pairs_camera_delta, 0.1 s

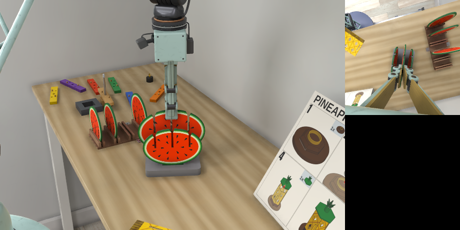R -3 -12 1279, 2 89 45, -4 -45 89, 4. Base. Camera 737, -2 -89 -45

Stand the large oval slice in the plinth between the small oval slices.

position x=+1 y=+2 z=+2 grip=-4 | base forward=+0 left=+0 turn_left=+0.0
